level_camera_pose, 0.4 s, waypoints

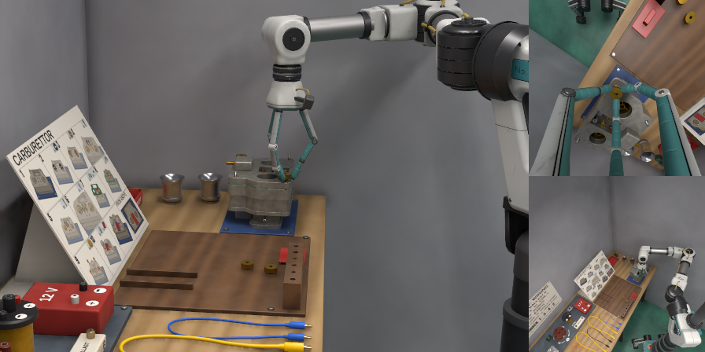R 55 521 1797, 1 100 0, -100 1 -3, 19, tips 0 -16 200, 13 7 199, -15 7 199. Base. Camera 644, 1 28 96, 100 -2 0
R514630699501600500400501497019t500500500i500500500m500500500 B500500500

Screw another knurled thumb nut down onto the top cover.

R514630699501600499426501567004t500513496i488490495m515491494
